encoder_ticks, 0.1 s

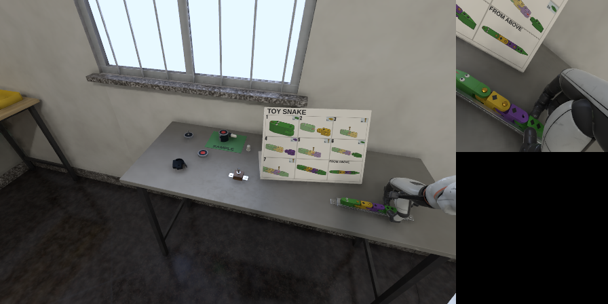R joints 24 24 105 42 26 -76, 682 -183 12, 3 -2 -100, 100 8 3, 6, tips 24 45 154, 25 82 157, 9 64 89, -14 61 80, -31 59 72. Torso joints 360. Base. Camera 22 186 678, 73 28 -63, 36 -93 0
2317,2324,3238,2521,2341,1186,6,24,45,154,25,82,157,9,64,89,-14,61,80,-31,59,72,360,0,0,2048

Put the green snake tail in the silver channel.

2317,2326,3238,2524,2341,1183,0,25,53,151,27,75,153,9,64,89,-14,61,79,-30,58,73,360,0,0,2048
